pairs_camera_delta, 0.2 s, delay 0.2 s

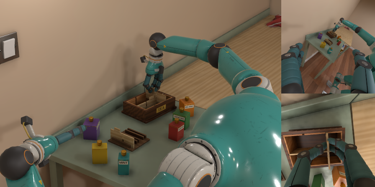R 49 -18 2034, -9 83 55, 70 -34 63, 0, tips 0 -9 144, 12 7 146, -12 7 146. L -220 114 1222, 19 -15 97, 92 -31 -23, 126, tips 0 75 145, 12 -74 147, -12 -74 147. Base. Camera 918, 1 -91 -42

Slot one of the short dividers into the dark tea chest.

R: position x=-1 y=+7 z=+3 grip=+1 thumb thumb_x=+0 thumb_y=+29 thumb_z=-18 index index_x=+0 index_y=-24 index_z=-13 middle middle_x=+0 middle_y=-25 middle_z=-15 | L: position x=+0 y=+0 z=+0
